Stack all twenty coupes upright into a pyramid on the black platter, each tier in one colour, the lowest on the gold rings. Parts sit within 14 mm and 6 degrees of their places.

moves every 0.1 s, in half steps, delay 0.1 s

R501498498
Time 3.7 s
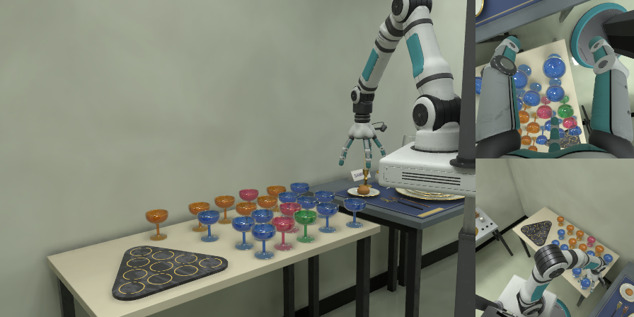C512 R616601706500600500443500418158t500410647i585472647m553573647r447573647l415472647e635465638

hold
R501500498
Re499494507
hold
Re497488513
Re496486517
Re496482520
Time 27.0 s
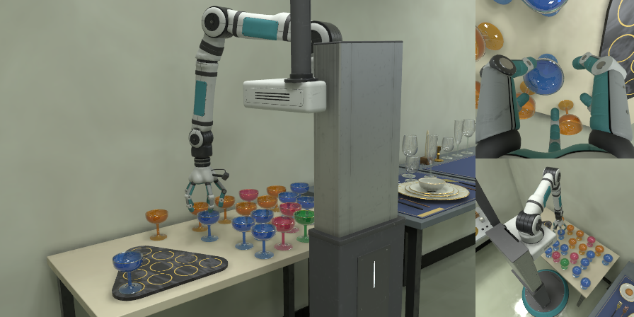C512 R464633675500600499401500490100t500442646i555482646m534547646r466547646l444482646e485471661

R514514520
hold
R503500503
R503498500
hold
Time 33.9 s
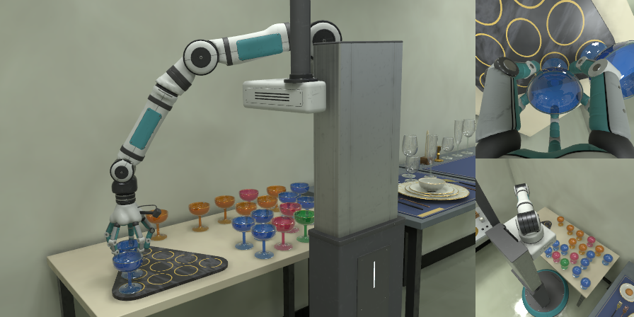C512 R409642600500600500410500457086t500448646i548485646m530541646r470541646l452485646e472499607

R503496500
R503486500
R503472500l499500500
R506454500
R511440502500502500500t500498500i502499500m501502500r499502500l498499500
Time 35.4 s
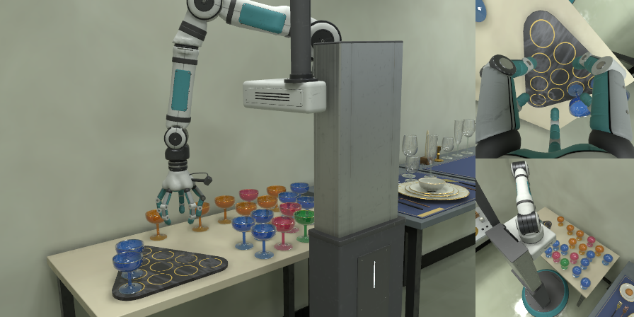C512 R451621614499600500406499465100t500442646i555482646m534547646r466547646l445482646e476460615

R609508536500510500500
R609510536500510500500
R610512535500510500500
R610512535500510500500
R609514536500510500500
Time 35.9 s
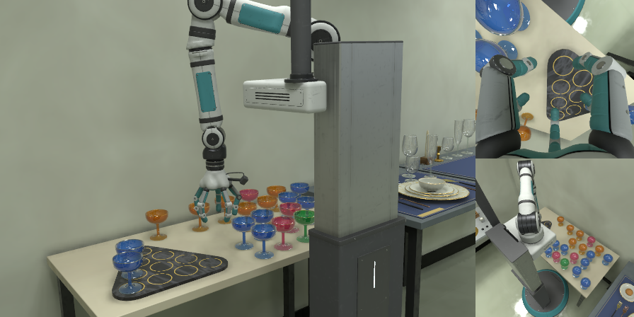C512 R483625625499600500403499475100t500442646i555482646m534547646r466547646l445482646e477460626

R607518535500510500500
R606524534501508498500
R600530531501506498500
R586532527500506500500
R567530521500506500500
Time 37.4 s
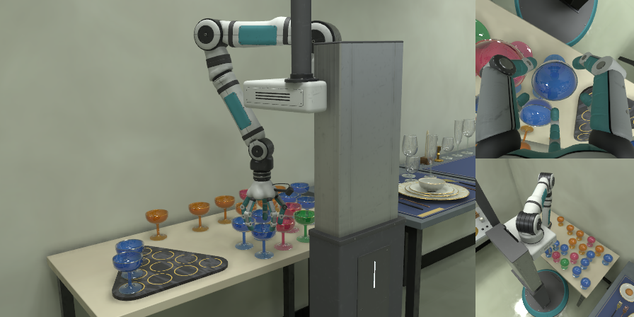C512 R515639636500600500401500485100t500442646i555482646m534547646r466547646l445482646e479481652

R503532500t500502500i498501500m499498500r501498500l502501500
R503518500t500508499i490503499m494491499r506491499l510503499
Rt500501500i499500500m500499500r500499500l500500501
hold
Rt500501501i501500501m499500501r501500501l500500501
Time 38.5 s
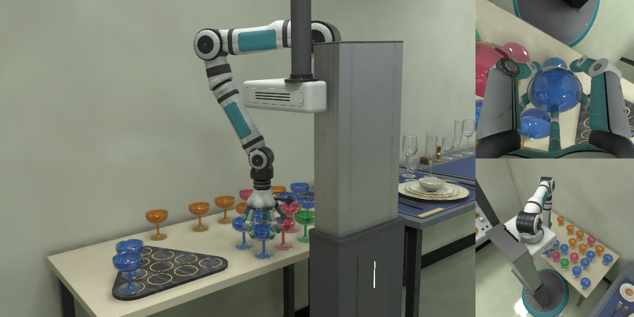C512 R515645636500600500401500485081t500451647i547485647m529539647r472539647l455485647e478489653

R503486500t500516496i480506495
R501474498t500515496m487483494r513483494
R498456496l519506494
R491440492
R470432482500498500500
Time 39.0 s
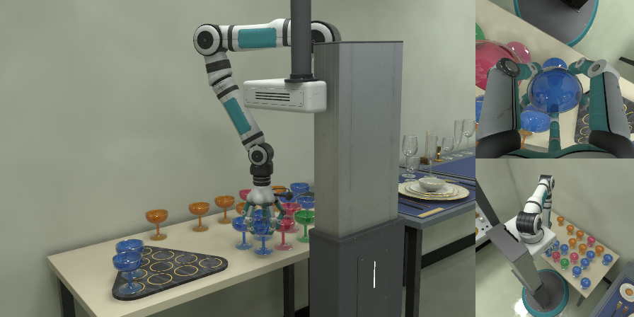C512 R515640636500600500401500484079t500452646i546486646m528538646r472538646l456486646e478483652

R448432471500496500500
R428442458500494500500
R417456452500492500500
R410472448500488500500
R408482447500486500500
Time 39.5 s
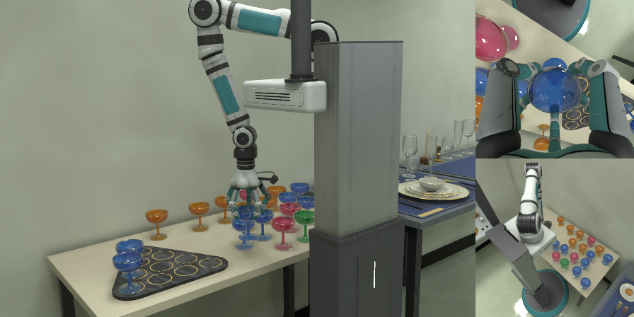C512 R497624626500600500402500479079t500452646i546486646m528538646r472538646l456486646e477460627

R408488447500484500500
R407490448499482502500
R406494447499482502500
R406496447499480502500
R407498446500480500500
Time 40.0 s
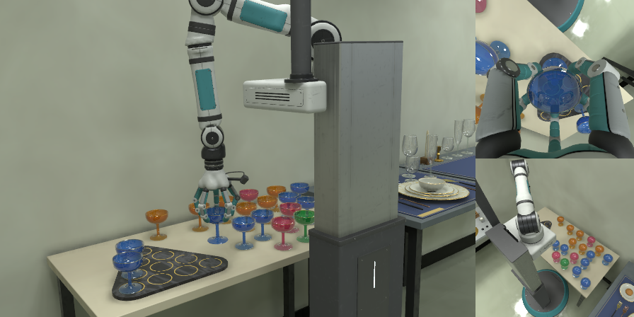C512 R472622611500600500407500464079t500452646i546486646m528538646r472538646l456486646e478457611

R408502447500480500500
R408506447499482502500
R408512447499482502500
R411522450499484502500
R419532453499486502500
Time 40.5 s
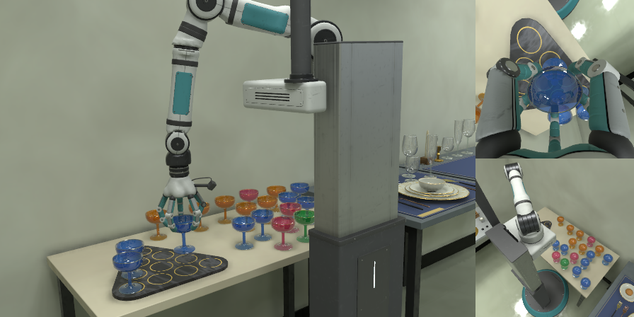C512 R449623598501600500414501450079t500452646i546486646m528538646r472538646l456486646e477462603

R435536462500488503500m486483494r513484494
R451536474500490503500
R473528485499492502500
R488518492
R495508496
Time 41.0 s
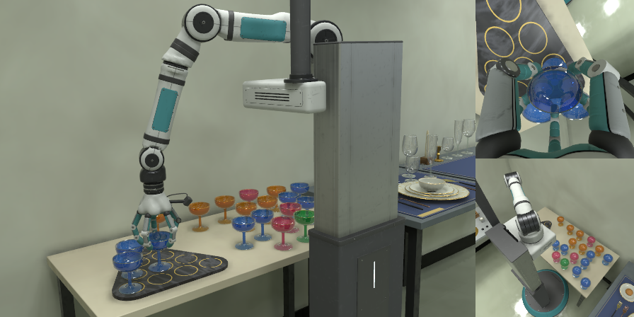C512 R433633589500600500420500441079t500452646i546486646m528538646r472538646l456486646e474478598

hold
hold
hold
R502514501500498500500
R502530501
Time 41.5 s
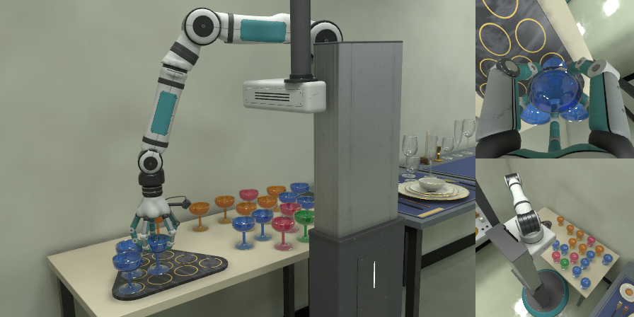C512 R432634589500600500420500440079t500452646i546486646m528538646r472538646l456486646e474478598

R502532501
R500522500
R503514500
R503508500t500511497i485504496m489488496r510488496l514505496
Rt500504499i495501499m496496499r504496499l505502499
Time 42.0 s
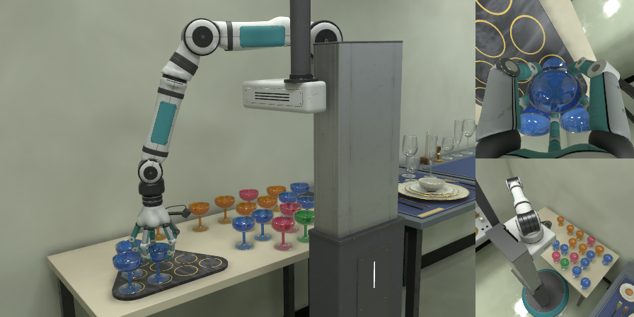C512 R432641589500600500420500440079t500452646i546486646m528538646r472538646l456486646e473485598

Rt500499500i501500500m501500500r500501500l499500500
R502496501
Rt500499500m500501500r499500500
Ri501500500m500501500r499500500l499500500
Rt500497500i502499500m501502500r498502500l498499500
Rt500497500i503499500m502502500r498503500l497499500
Ri502499500m501502500r499502500
Rm501502500r499502500l497499500
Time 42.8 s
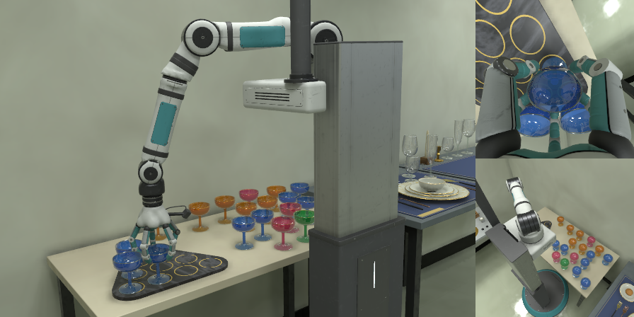C512 R432642589500600500420500440088t500447646i550484646m531542646r469542646l452484646e473486598

R503496500
R503488500
R503474500
R506456502
R509442508t500498500i502499500m501502500r499502500l498499500
R526434525t500495500i505498500m503505500r497505500l494498500
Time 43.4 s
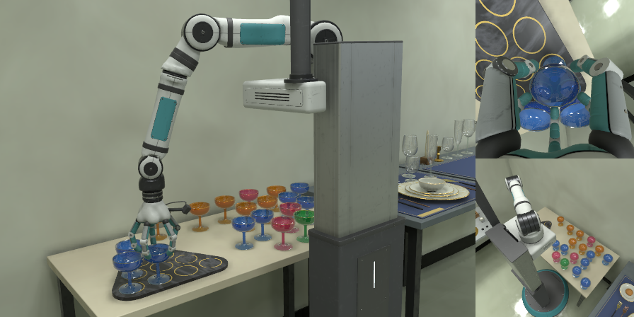C512 R432637589500600500420500440090t500447646i550484646m531543646r469542646l450484646e473481598

R543434542500502500500
R560446560501506498500
R570462572501508498500
R576478577500510500500
R578490578500510500500
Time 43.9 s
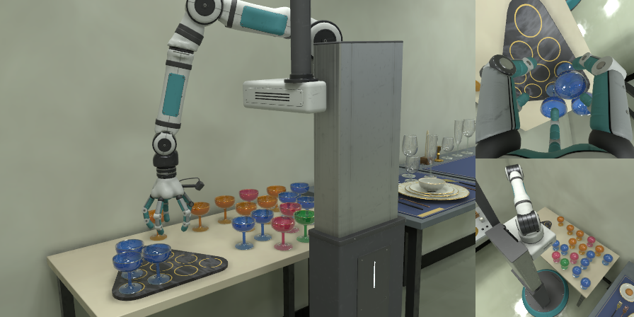C512 R446622603500600500418500443100t500442646i555482646m534547646r466547646l444482646e477461609

R578500578501512498500
R578504578501512498500
R578506578500514500500
R578508578500514500500
R578510578500514500500
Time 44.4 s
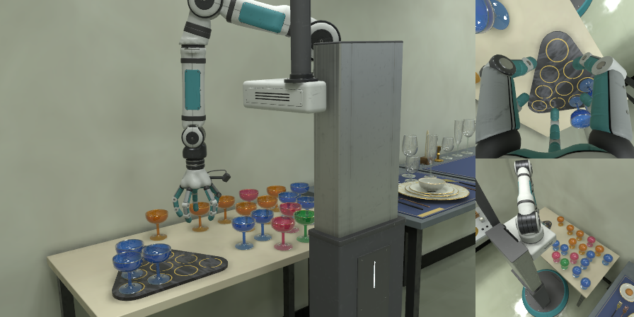C512 R464622622500600500412500452100t500442646i555482646m534547646r466547646l444482646e477458622

R576512577500514500500
R576516577500514500500
R576520577501514498500
R575524573503514500500
R569528567502512501500
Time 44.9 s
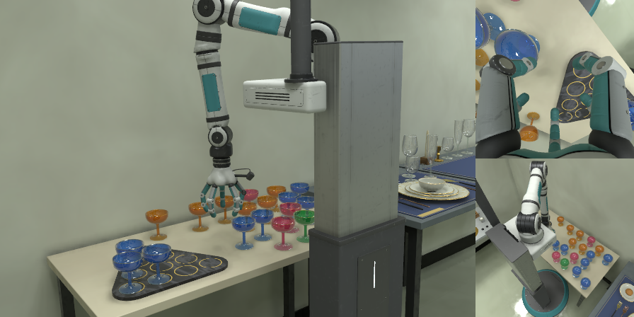C512 R485627645500600500406500465100t500442646i555482646m534547646r466547646l444482646e482463650

R559532557500510500500
R546530545501508498500
R529522528
R517514514502504501500
R508506507
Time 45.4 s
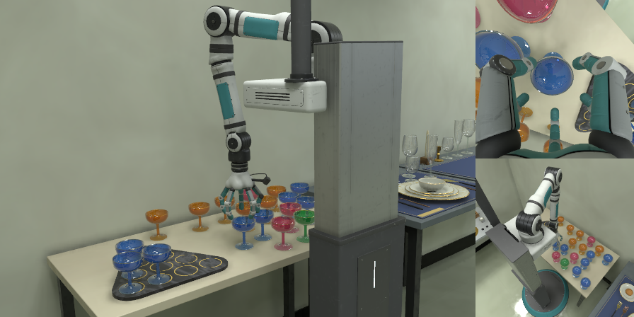C512 R497635658500600500404500472100t500442646i555482646m534547646r466547646l444482646e487471665

hold
hold
hold
R504522498t500502500i497501500m499497500r502498500l503501500
R505542497t500506500i492502500m495493500r505493500l508503500
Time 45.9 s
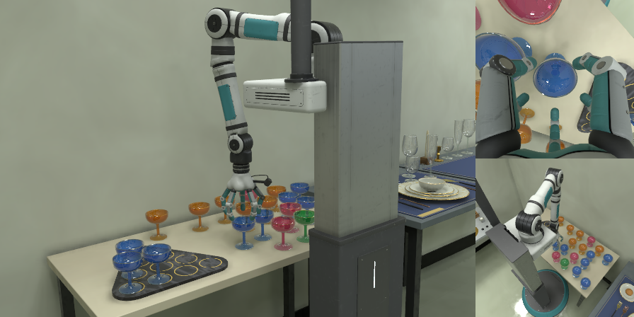C512 R498637658500600500404500473100t500442646i555482646m534547646r466547646l444482646e487473665

R505544497t500503500i497501500m498497500r502497500l503501500
R501534498500500500500t500504500i495502500m497496500r503495500l505502500
R501518498t500500501i502499500m501501500r499501500l499499500
R504504498
Rt500499500i502499500
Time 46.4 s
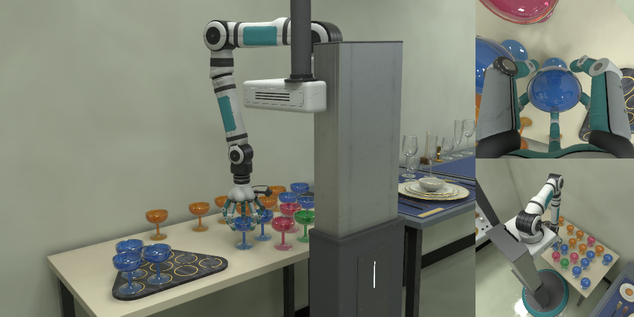C512 R498645657500600500404500473091t500446647i551483646m531543646r469543646l449483646e486481666

Rt500502499i498501500m499499500r501498500l502501500
Rt500505499i495502500m497496500r503496500l505502500
Rt500505500
Rt500505500i495501500m497496500r503496500l505502500
Rt500504500i500500501m497496500r503497500l504501500
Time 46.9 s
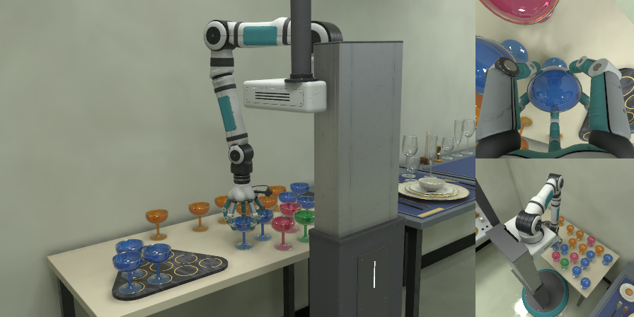C512 R498644657500600500404500473083t500450646i548485646m529540646r471540646l453485646e486481666

Rt500505499i492502499m496494499r505493499l507502499
Rt500511497i483505496m491487496r510486496l515505496
Rt500516496i476508493m487482494r513481494l522507494
Ri478507493l521507494
R503488500i479507494
R501474498
R498456499i479506494
R494442492
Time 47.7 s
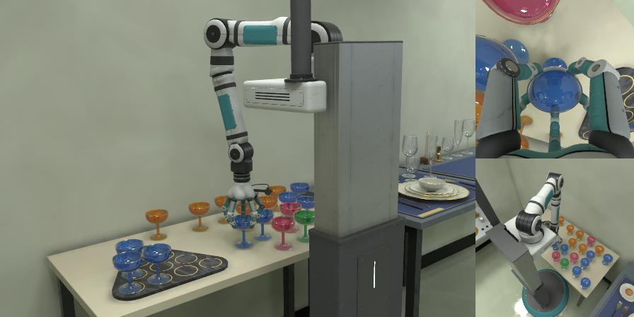C512 R498641657500600500404500473079t500452646i546486646m528538646r472539646l455485646e486476665

R475432481
R454430468500498500500
R433442455500496500500
R421458447500496500500
R417472444500496500500
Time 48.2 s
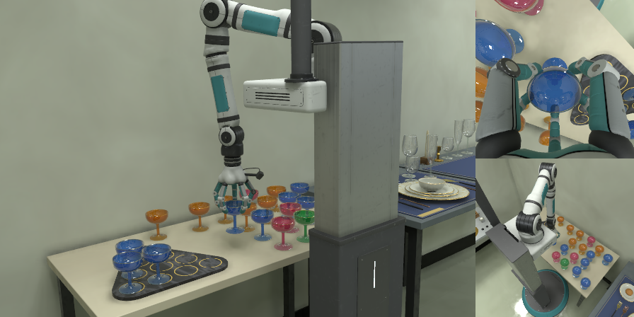C512 R486625650500600500404500471079t500452646i546485646m528538646r472539646l455485646e483460649

R417480444500494500500
R418488445497494500500
R418492448500494500500
R417496446500492500500
R414498444500492500500
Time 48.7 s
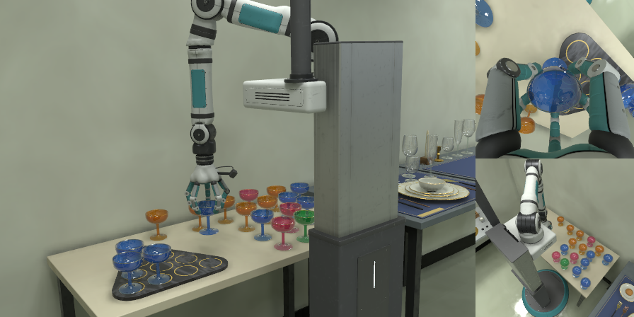C512 R464622635501600500406501466079t500452646i546485646m528538646r472539646l455485646e478459631

R415504442499492502500
R415510442499492502500
R419520443500494500500
R423528449500494503500
R439534458500494503500
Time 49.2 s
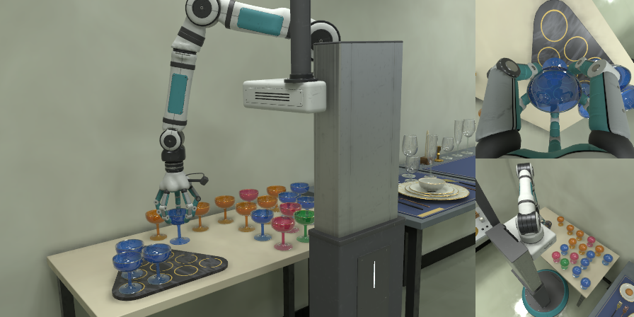C512 R441626619501600500408501460079t500452646i546485646m528538646r472539646l455485646e474468618

R455536469499496502500
R472530481
R485520490499498502500
R497508495
hold
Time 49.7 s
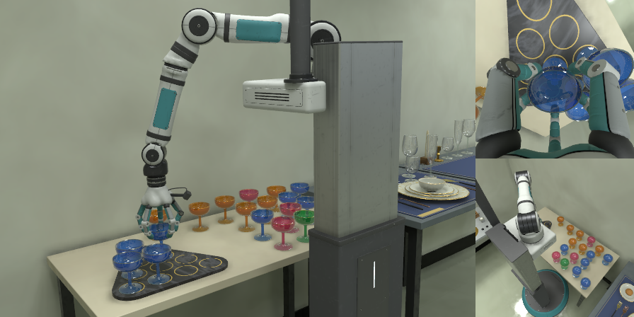C512 R431634613501600500410501457079t500452646i546485646m528538646r472539646l455485646e472477615

Ri478505494r511481494
hold
R503498500
R502510501
R502526501
R502530501
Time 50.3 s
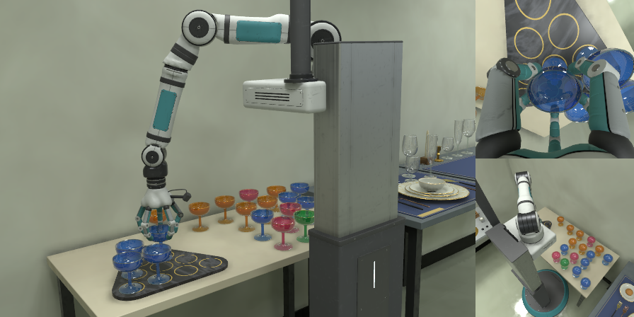C512 R431636613500600500410500457079t500452646i546485646m527538646r472538646l455485646e472481615

R503526500
R503516500
R503508500t500512497i481504495m491486496r510484495l517507496
R503502500t500505499i492502499m496494499r504493499l507503499
R503500500t500499500i500500501m500500501r500500501l500500501
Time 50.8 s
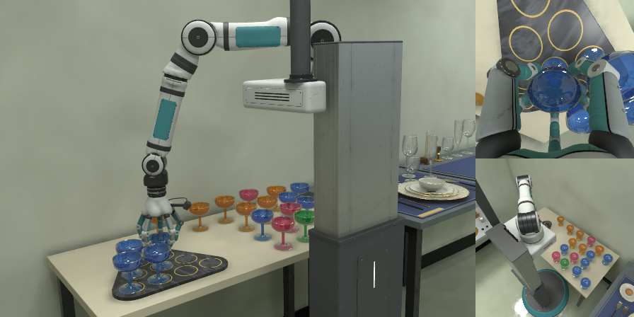C512 R431642613500600500410500457079t500452646i546485646m528538646r472538646l455485646e471485615

Ri501500500m500501500r500501500l499500500
Rm500501500r499501500
Rt500499500i500500499m500501499l499500499
Rt500498500i502499500m501501500r499501500l498499500
Rt500497500i503499500m502502500r498502500l497499500
hold
Rm502502500
R503496500m501502500r499501500
R503488500
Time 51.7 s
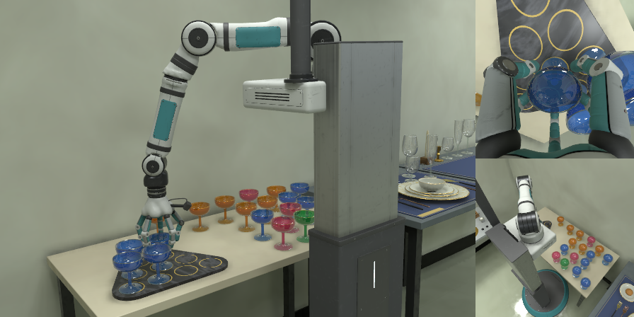C512 R431642613500600500410500457088t500447646i551484646m530542646r469542646l450483646e471485615

R503476500
R504460501r500501500
R507446504t500499500m501501500r499501500l498500500
R524436515t500495500i504498500m503504500r497504500l495499500
R545432531500502500500t500494500i505498500m504505500r497505500l494499500
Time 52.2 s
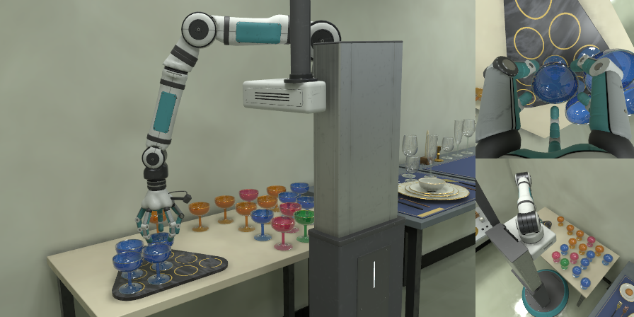C512 R431634614500600500410500457090t500447646i551484646m531543646r469543646l450483646e472478615

R566440546500506500500
R578456557500508500500
R585474561501508498500
R588486563501510498500
R590496565500512500500
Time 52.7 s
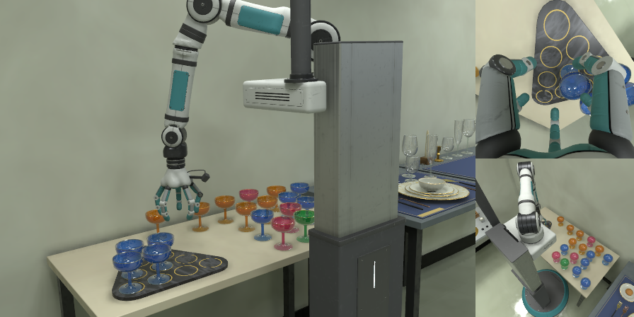C512 R448621626500600500408500461101t500441646i555482646m534547646r466547646l444482646e476461624

R590500565500514500500
R590504565500516500500
R590506565500516500500
R591508563500516500500
R591508563500516500500
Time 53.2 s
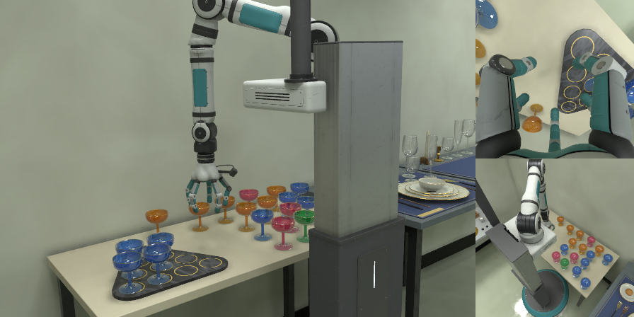C512 R471622644500600500403500474101t500441646i555482646m534547646r466547646l444482646e481458641

R590510565500516500500
R590512565501516498500
R588514563501516498500
R587516562500516500500
R585524561500514500500
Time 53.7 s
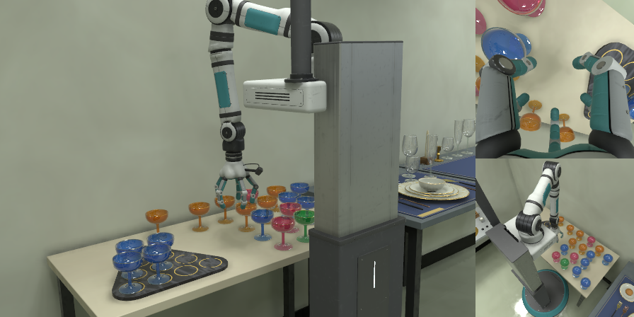C512 R494625661500600500401500488101t500441646i555482646m534547646r466547646l444482646e491461664

R582530558501512498500
R569532549501510498500
R554528539503508500500
R536522526503506500500
R525516514500504500500
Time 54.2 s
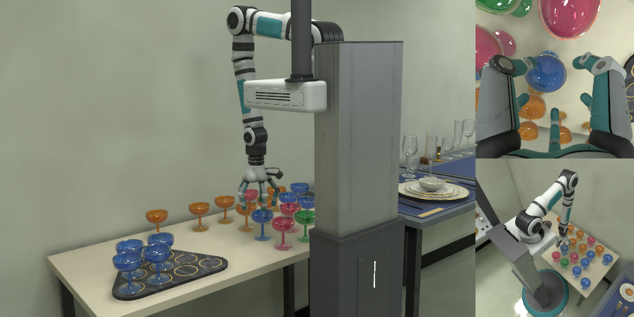C512 R514634676500600500400500499101t500441646i555482646m534547646r466547646l444482646e508470686

R510508506500502500500
R504502501
hold
hold
R501520498t500502500i498501500m499498500r501498500l502500500
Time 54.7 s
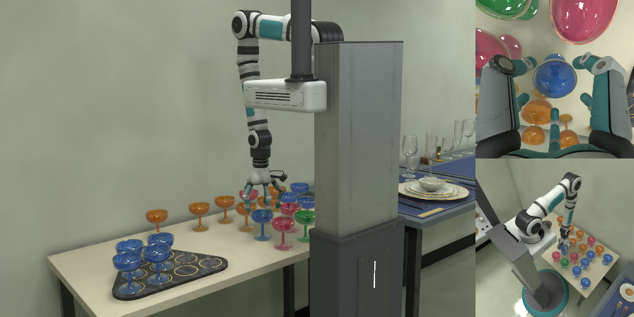C512 R516635678500600500400500501101t500441646i555482646m534547646r466547646l444482646e509472687

R503542497t500505500i493502500m496494500r504494500l507502500
R503544497t500502500i499500500m499499500r501499500l502500500
R503534500t500501500i498501500m499499500r501499500l502500500
R503518500t500501500
Rm499499500
